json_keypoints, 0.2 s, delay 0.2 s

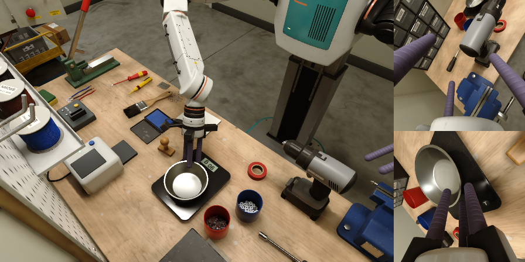R 734 -5 59, 43 28 -86, 11 -96 -25, 33. L 542 433 244, 68 -48 -56, -71 -64 -30, 116. Camera 1033 357 771, -43 -47 -77, -70 71 -4
{"right": {"points": [683.1, -38.6, 161.9, 731.1, 20.2, 65.3, 737.2, -30.7, 51.8]}, "left": {"points": [460.5, 490.9, 310.6, 493.8, 389.2, 223.6, 589.7, 476.6, 264.3]}}

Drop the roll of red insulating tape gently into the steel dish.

{"right": {"points": [627.9, -15.9, 215.5, 669.7, 73.1, 128.1, 687.9, -29.3, 99.2]}, "left": {"points": [459.4, 490.4, 311.1, 492.8, 388.8, 224.1, 588.6, 476.1, 265.0]}}
